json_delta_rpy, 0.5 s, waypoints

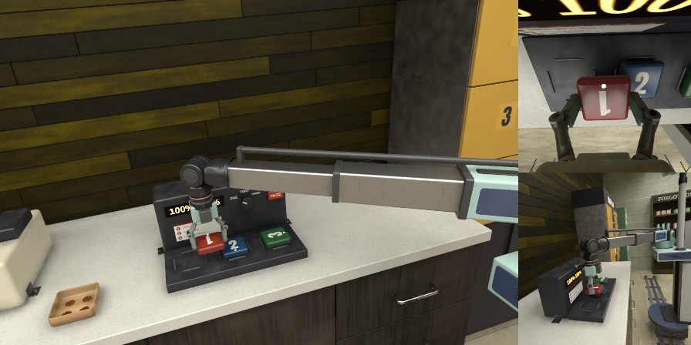R 561 793 89, 0 -1 -100, 1 -100 1, 77. Base. Camera -319 840 660, 89 -22 -39, -27 -96 -9

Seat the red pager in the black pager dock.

{"arm": {"position": {"x": 10.4, "y": 65.1, "z": -24.3}, "rotation": {"roll": 0.5, "pitch": 0.0, "yaw": -0.5}, "grip": 0.75}}
